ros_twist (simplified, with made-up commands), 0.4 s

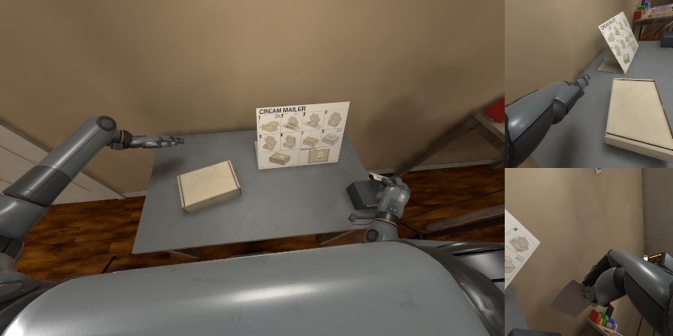R 352 -527 968, 74 -51 -43, 36 -24 90, 0, tips 17 39 123, 24 50 125, 6 53 123, -13 47 120. L 545 303 967, -29 -26 -92, -77 64 6, 28, tips 59 -103 74, 33 -141 99, 6 -153 101, -22 -143 98. Base. Head -6 58. Camera 119 -8 1524, 53 -5 -85, -10 -99 0

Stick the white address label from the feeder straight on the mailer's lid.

right_twist: {linear: {x: 0.032, y: 0.216, z: -0.001}, angular: {x: 0.04, y: 0.00, z: 0.27}}
right_gripper: {position: 0.000}
right_thumb: {thumb_x: 0.000, thumb_y: 0.000, thumb_z: 0.000}
right_index: {index_x: 0.000, index_y: 0.000, index_z: 0.000}
right_middle: {middle_x: 0.000, middle_y: 0.000, middle_z: 0.000}
right_ring: {ring_x: 0.000, ring_y: 0.000, ring_z: 0.000}
left_twist: {linear: {x: -0.025, y: 0.012, z: -0.011}, angular: {x: 0.09, y: -0.11, z: -0.21}}
left_gripper: {position: 0.026}
left_thumb: {thumb_x: 0.000, thumb_y: 0.000, thumb_z: 0.000}
left_index: {index_x: 0.000, index_y: 0.001, index_z: 0.001}
left_middle: {middle_x: 0.000, middle_y: 0.000, middle_z: 0.000}
left_ring: {ring_x: 0.000, ring_y: 0.000, ring_z: 0.000}
cmd_vel: {linear: {x: 0.000, y: 0.000}, angular: {z: 0.000}}
head: {pan: 0.00, tilt: 0.00}
